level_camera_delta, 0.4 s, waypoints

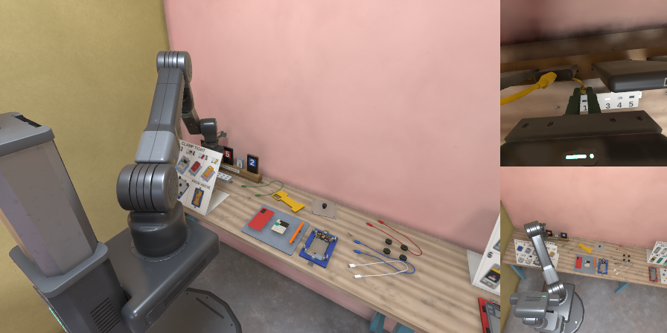R -172 670 1102, 5 100 8, 84 0 -54, 12. Base. Camera 711, 1 52 85, 100 -2 0

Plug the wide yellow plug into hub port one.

R497506495500500500498 B500500500
